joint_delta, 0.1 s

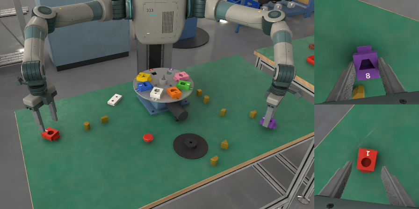R joints 105 52 -121 63 -73 77 -51, 691 -550 902, 0 0 -100, -84 54 0, 66. L joints 97 44 -115 66 -77 74 -114, 722 433 856, 0 0 -100, 72 -69 0, 48. Torso joints 659. Base. Camera 1648 -222 1717, -78 11 -61, 13 99 2

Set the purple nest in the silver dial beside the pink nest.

R500500500500500500500500 L544514506553499535511490 B500500500
